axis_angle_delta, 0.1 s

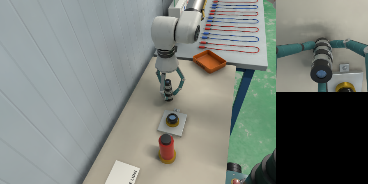R 442 -163 28, 0 0 -100, -78 62 0, 31, tips 0 -21 199, 20 12 199, -19 11 199. Camera 308 371 614, 32 -63 -71, -94 -31 -15

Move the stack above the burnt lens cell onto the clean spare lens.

position: -0.1 0.4 1.5; rotation: 0.42 -0.82 0.39 0.1; gripper: 1.6; thumb: 0.0 0.6 -0.1; index: -0.7 -0.5 -0.2; middle: 0.7 -0.4 -0.2
